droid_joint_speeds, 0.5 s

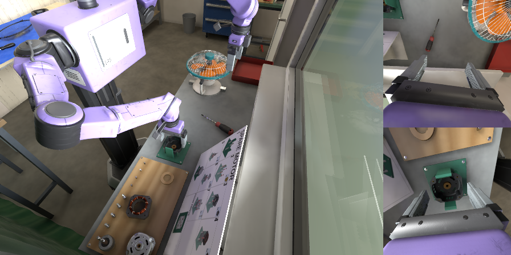R joints 90 35 65 110 -77 -78 1, 420 -98 72, 0 0 -100, -99 -14 0, 94. L joints 151 0 2 93 17 -68 21, 537 237 311, 0 0 -100, 0 100 0, 94. Torso joints 826. Base. Camera 721 -513 755, -29 58 -76, 89 46 1

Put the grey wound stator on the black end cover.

[0.06, 0.63, -0.02, 0.15, 0.00, -0.06, -0.63, 0.00, -0.01, 0.00, 0.00, 0.00, 0.00, 0.01, -0.01, 0.00, 0.004, 0.000, 0.000, 0.000]
